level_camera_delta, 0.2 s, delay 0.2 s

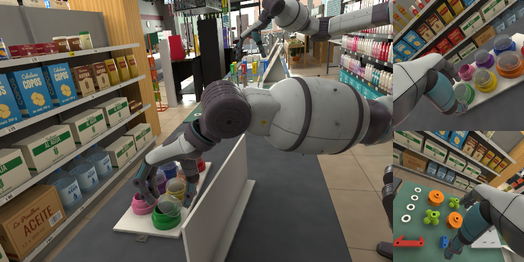R 267 130 1364, 0 100 0, -81 0 59, 119, tips 21 -14 152, 30 130 154, 6 130 155. L -101 333 482, -14 99 -2, 95 13 -28, 57, tips 22 -19 153, 30 -97 154, 6 -97 155. Base. Camera 402, -4 35 94, 99 12 0

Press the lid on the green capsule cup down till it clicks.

R499500501t500500500 L502508500499500505501t500501500i500500500m500500500 B500500500
